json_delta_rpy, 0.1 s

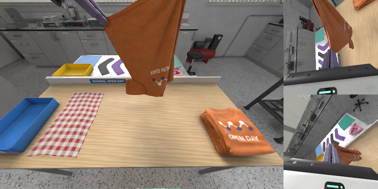R 601 -152 616, 79 19 -58, -42 -53 -74, 3. L 593 140 494, 52 -46 -72, -82 -3 -57, 3. Base. Head 0 46. Camera 151 0 551, 70 0 -72, 0 -100 0

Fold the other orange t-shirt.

{"right": {"position": {"x": 5.4, "y": -3.7, "z": -3.0}, "rotation": {"roll": 1.6, "pitch": 0.5, "yaw": -1.8}, "grip": 0.01}, "left": {"position": {"x": 5.8, "y": 0.5, "z": 6.7}, "rotation": {"roll": 2.0, "pitch": -1.5, "yaw": 1.5}, "grip": 0.00}}
